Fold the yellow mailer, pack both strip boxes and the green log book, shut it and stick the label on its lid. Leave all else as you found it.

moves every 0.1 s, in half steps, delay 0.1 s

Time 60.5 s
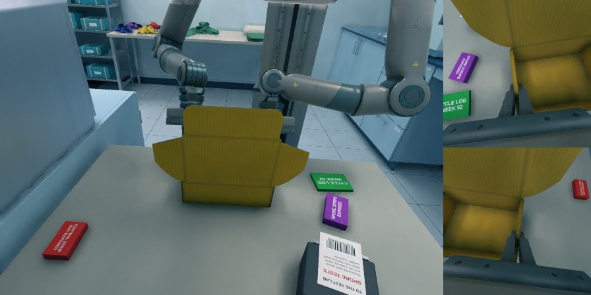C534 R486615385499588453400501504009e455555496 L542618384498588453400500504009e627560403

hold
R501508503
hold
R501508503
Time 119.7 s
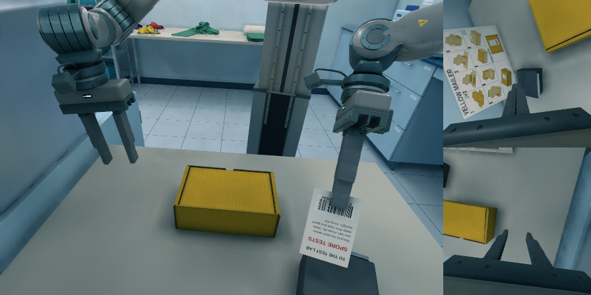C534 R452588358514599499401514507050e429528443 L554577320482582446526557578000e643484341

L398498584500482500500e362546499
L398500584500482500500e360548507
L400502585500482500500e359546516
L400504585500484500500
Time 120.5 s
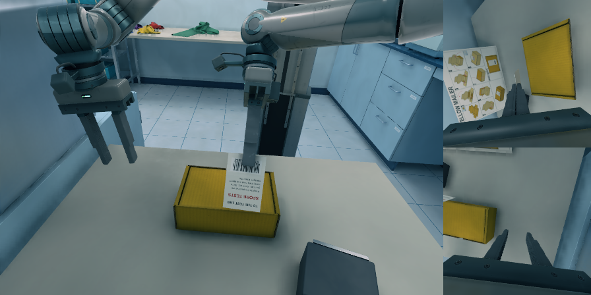C534 R452588358514599499401514507050e429528443 L520578347493582444510557582000e599499344

L435502556499490502500
L463500535499494502500
L485498516
hold
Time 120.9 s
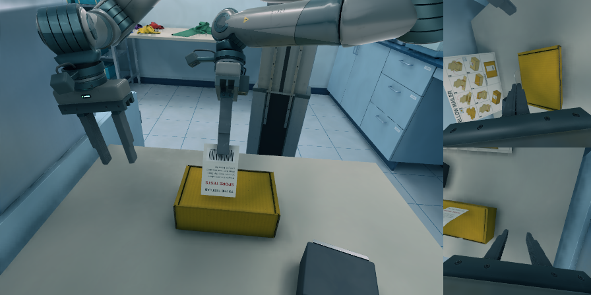C534 R452588358514599499401514507050e429528443 L509579355496582443506557582000e583503351

hold
L502498501500500500500
hold
L502510501
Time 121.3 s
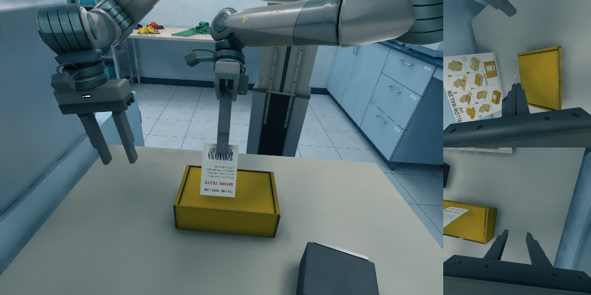C534 R452588358514599499401514507050e429528443 L509579355496582443505557582000e582504351

L504528500500502500500
L506542509507502500500
L508542522523502498500
L508538532537500498500
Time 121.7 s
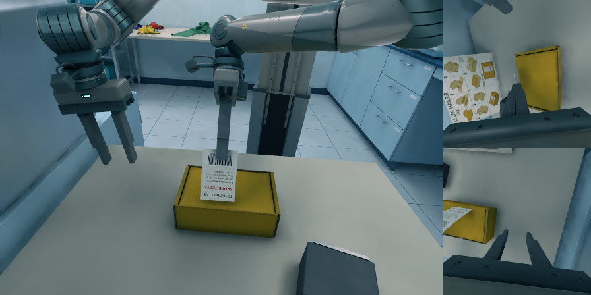C534 R452588358514599499401514507050e429528443 L509584356496583444506556583000e582506352

L506536535545500496500
L505540532548500495500e529510495
L503544528550500497500e528512497
L504550519550500497500
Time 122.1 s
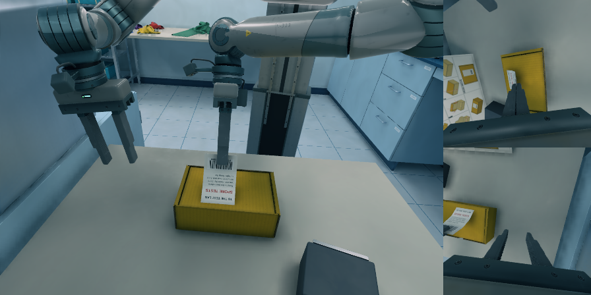C534 R452588358514599499401514507050e429528443 L509590361498594467507533594000e587508352

L504554512549500498500
L503546507540500497514
L504528505524500499500
hold
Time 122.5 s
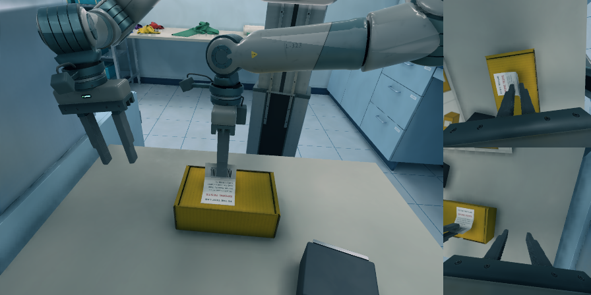C534 R452588358514599499401514507050e429528443 L510599363500600492507508599014e591511352

hold
L502498501
hold
hold
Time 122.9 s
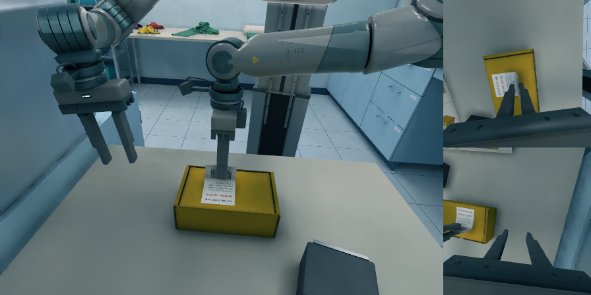C534 R452588358514599499401514507050e429528443 L510599363500600495507505600014e591512352

hold
L503504507516500498500
L502508511530500498514
L503514514529498500500
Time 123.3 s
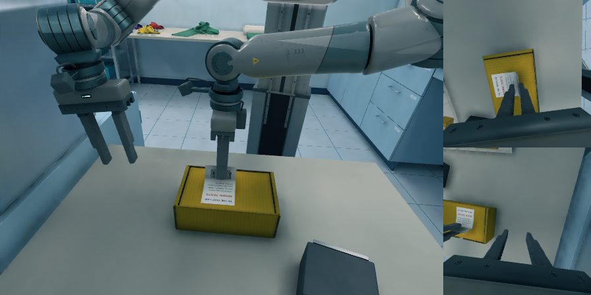C534 R452588358514599499401514507050e429528443 L510600363501600498507502600014e591512352

L503518514519498500526
L501522513
L502522511500500500510
L503522507
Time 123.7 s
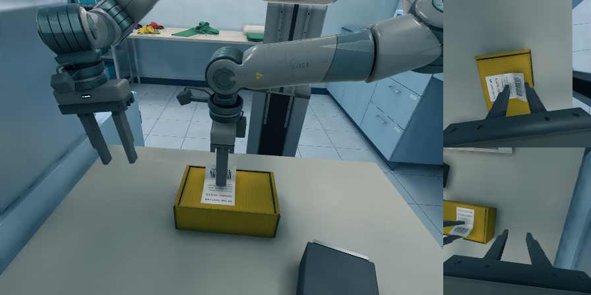C534 R452588358514599499401514507050e429528443 L510603365501600509506491599050e592515354

L504520505
L503512509
L504506519500500500520
hold
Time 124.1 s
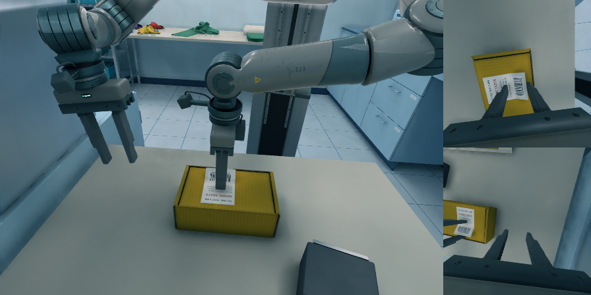C534 R452588358514599499401514507050e429528443 L509605367501600508507492599070e591516355

L504504512
L504488512
L505474510504500500500e504486491
L502472482e501478487
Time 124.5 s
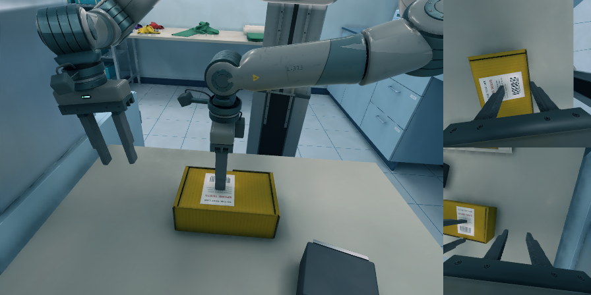C534 R452588358514599499401514507050e429528443 L510605368501600508507492599070e591516355

L499480450
L499508447
L499528461
L501530484
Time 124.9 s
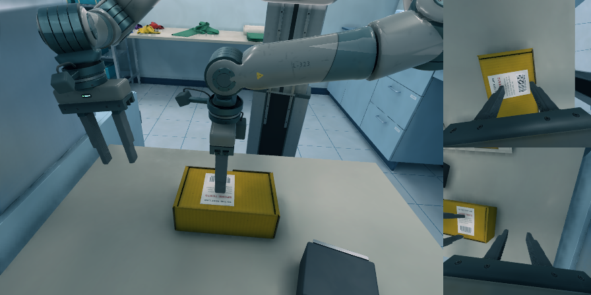C534 R452588358514599499401514507050e429528443 L509603362501600509506491599070e591513353

L503518495497500501500
L503512499484500502500
L504514500472500503500
L503512502473500501500
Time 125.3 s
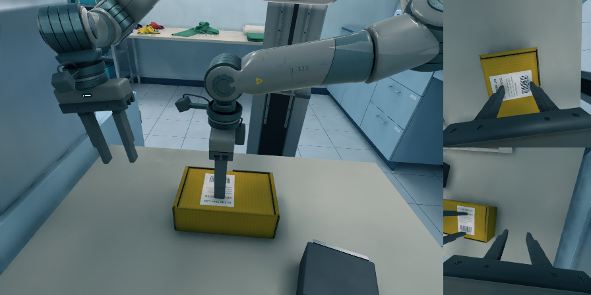C534 R452588359514599499401514507050e429528443 L509605360500600504506496600069e590514354

L503508502
hold
L503506502499500502500
hold
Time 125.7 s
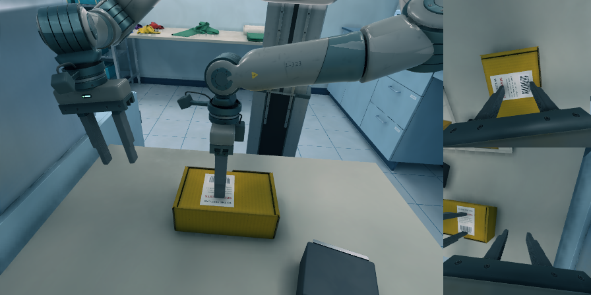C534 R452588358514599499401514507050e429528443 L509606360500600495506505600070e590515354

hold
hold
L503482502
L506456502
L524426499
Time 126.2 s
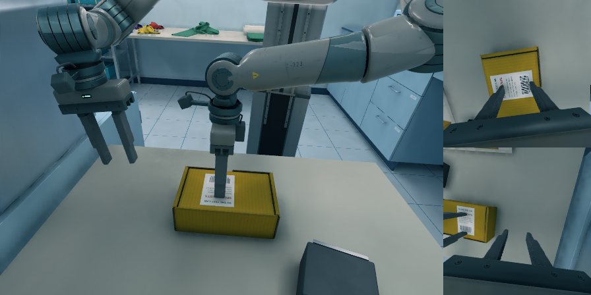C534 R452588358514599499401514507050e429528443 L509605361500600495506505600070e591515354

L548414495
L583432494e575460461
L609456490
L626478489
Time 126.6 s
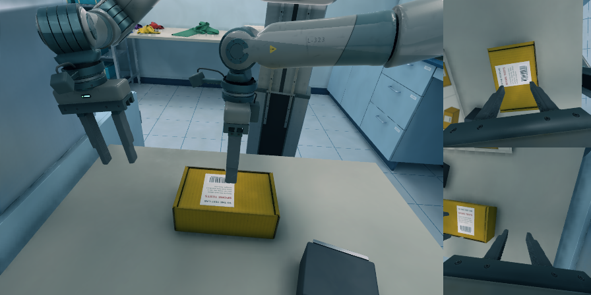C534 R452588358514599499401514507050e429528443 L517593360499600494506506600070e598509349

L631486489
L632488490
L632488490
L632488490e624476497
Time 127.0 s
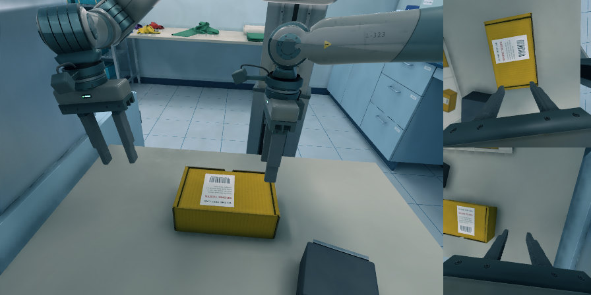C534 R452588358514599499401514507050e429528443 L538591358499600494506506600070e618506345

L634490489e623470501
L632490488
L629490488
L611490491
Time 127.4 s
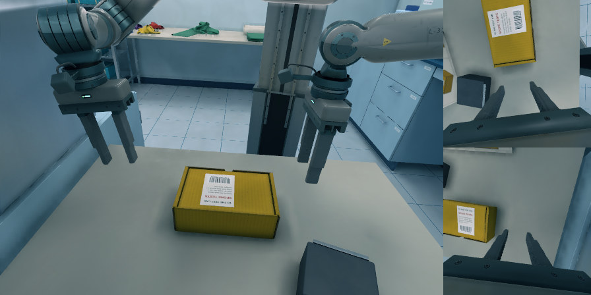C534 R452588358514599499401514507050e429528443 L560589356499600494506506600070e639502346

L587492494
L553494499
hold
L509498501
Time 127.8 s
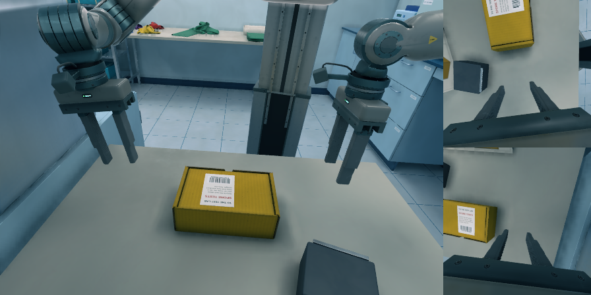C534 R452588358514599499401514507050e429528443 L573588355499600494506506600070e655498349

hold
hold
hold
hold
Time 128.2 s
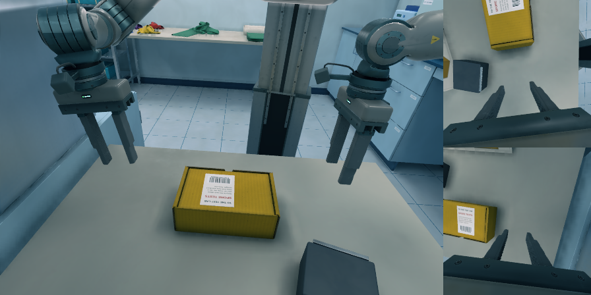C534 R452588358514599499401514507050e429528443 L574588355499600494506506600070e656498349

hold
hold
hold
hold
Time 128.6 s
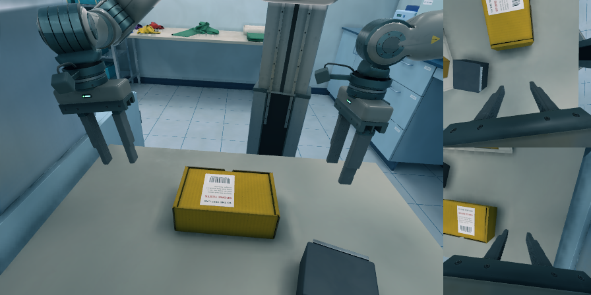C534 R452588358514599499401514507050e429528443 L574588355499600494506506600070e656498349

hold
hold
hold
hold
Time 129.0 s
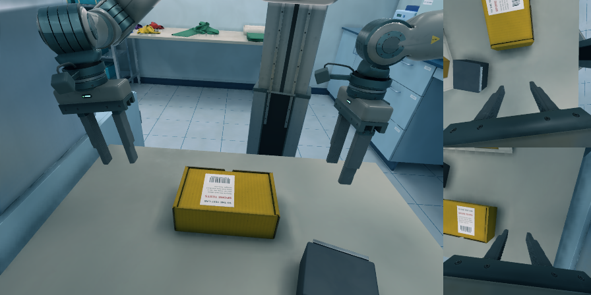C534 R452588358514599499401514507050e429528443 L574588355499600494506506600070e656498349

done
